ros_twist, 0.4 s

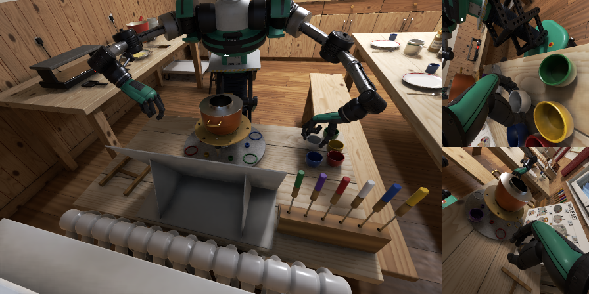R 575 -264 887, -1 -1 -100, 17 99 -1, 22, tips 15 28 124, 23 65 126, 6 65 125, -10 41 66, -22 39 59. L 544 325 743, 26 -30 -92, 76 64 0, 48, tips 15 -15 124, 24 -77 125, 6 -78 125, -10 -40 61, -21 -40 55. Base. Camera 1156 61 1261, -73 -12 -67, -9 99 -7

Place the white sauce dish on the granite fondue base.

right_twist: {linear: {x: 0.000, y: 0.000, z: 0.000}, angular: {x: 0.00, y: 0.00, z: 0.00}}
right_gripper: {position: 0.022}
right_thumb: {thumb_x: 0.000, thumb_y: 0.000, thumb_z: 0.000}
right_index: {index_x: 0.000, index_y: 0.000, index_z: 0.000}
right_middle: {middle_x: 0.000, middle_y: 0.000, middle_z: 0.000}
right_ring: {ring_x: 0.000, ring_y: 0.000, ring_z: 0.000}
right_little: {little_x: 0.000, little_y: 0.000, little_z: 0.000}
left_twist: {linear: {x: -0.095, y: -0.117, z: 0.053}, angular: {x: 0.00, y: 0.00, z: 0.00}}
left_gripper: {position: 0.034}
left_thumb: {thumb_x: -0.001, thumb_y: 0.027, thumb_z: 0.007}
left_index: {index_x: 0.001, index_y: -0.014, index_z: 0.004}
left_middle: {middle_x: 0.000, middle_y: -0.014, middle_z: 0.005}
left_ring: {ring_x: 0.000, ring_y: -0.002, ring_z: -0.008}
left_little: {little_x: -0.002, little_y: 0.001, little_z: -0.005}
cmd_vel: {linear: {x: 0.000, y: 0.000}, angular: {z: 0.000}}
